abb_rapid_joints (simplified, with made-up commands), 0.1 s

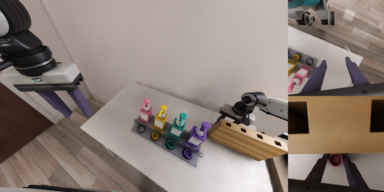R joints 77 59 -101 72 -90 66 -132, 492 -453 17, 0 0 -100, 56 83 0, 48. L joints 100 63 -71 128 112 -108 77, 320 250 318, 0 0 -100, -13 99 0, 56. Torso joints 396. Base. Camera 151 8 587, 71 7 -71, 10 -100 0
T_ROB_R: MoveAbsJ [76.7,59.2,-101.3,72.2,-89.9,66.4,-132.5], v10, fine, tool0;
T_ROB_R: g_MoveTo 47.9;
T_ROB_L: MoveAbsJ [100.5,63.0,-71.4,128.3,111.7,-108.2,77.3], v10, fine, tool0;
T_ROB_L: g_MoveTo 55.9;
Set_torso [395.6];
Set_base [0.0,0.0,0.0];

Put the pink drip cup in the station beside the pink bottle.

T_ROB_R: g_MoveTo 36.3;
